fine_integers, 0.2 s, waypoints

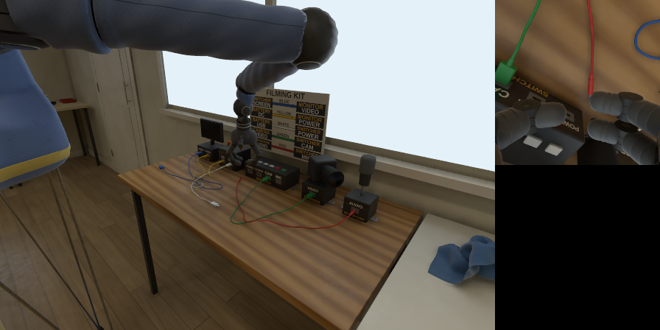R 757 -365 98, 20 9 -98, -22 98 5, 21, tips 0 -23 159, 15 21 160, -15 21 160. Base. Camera -228 -840 540, 84 39 -38, 42 -91 -1
75713,-36481,9755,-3098,29101,1007,2127,0,-2264,15887,1517,2086,16018,-1517,2140,16011,0,0,0

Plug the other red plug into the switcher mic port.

76552,-34232,7714,-3546,30684,119,2146,0,-2271,15891,1517,2055,16011,-1517,2126,16008,4,1,-2
